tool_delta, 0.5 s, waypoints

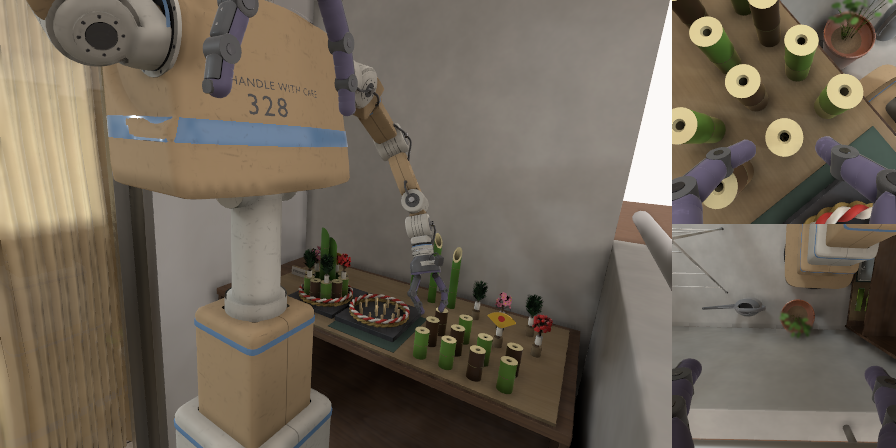R -34 -36 310, 0 100 0, 59 0 81, 126, tips 0 -74 146, 0 74 147. L 290 447 936, 15 89 -42, -94 0 -34, 47, tips 0 33 146, 0 -30 146. Base. Camera 560, 1 23 97, 100 -5 0

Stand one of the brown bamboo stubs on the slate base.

R501500499500500500500 L506501507500502502504t500501500i500496501 B500500500
